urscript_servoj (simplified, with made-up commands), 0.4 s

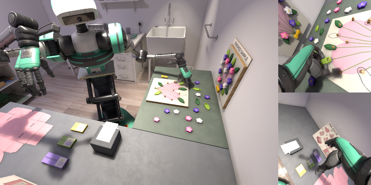R joints 109 40 -72 107 -106 98 -117, 487 -97 390, 0 0 -100, 100 0 0, 96, tips 15 -12 123, 21 106 124, 4 106 125, -13 107 122, -28 104 102. L joints -27 30 65 96 59 -76 -30, 202 656 26, -8 -5 -100, -94 -32 9, 12, tips 18 -28 107, 18 -65 108, 6 -45 63, -10 -42 56, -22 -41 51. Torso joints 282. Base. Camera 961 198 667, -75 10 -65, 19 98 -7
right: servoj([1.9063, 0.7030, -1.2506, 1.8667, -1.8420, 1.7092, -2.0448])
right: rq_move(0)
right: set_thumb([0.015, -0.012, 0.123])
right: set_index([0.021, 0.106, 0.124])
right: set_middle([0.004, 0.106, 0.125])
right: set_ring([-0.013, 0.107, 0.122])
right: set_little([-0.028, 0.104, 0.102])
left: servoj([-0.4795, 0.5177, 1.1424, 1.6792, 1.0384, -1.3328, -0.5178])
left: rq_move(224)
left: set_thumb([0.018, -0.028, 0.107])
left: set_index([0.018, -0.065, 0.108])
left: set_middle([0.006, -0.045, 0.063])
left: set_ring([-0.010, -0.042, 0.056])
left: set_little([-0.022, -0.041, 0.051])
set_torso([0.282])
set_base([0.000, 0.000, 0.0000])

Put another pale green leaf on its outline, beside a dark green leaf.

left: servoj([-0.4806, 0.5107, 1.1406, 1.6815, 1.0370, -1.3278, -0.5217])
left: rq_move(255)
left: set_thumb([0.017, -0.033, 0.104])
left: set_index([0.019, -0.058, 0.105])
left: set_ring([-0.011, -0.042, 0.057])
left: set_little([-0.021, -0.041, 0.052])
set_base([0.000, 0.000, -0.0006])
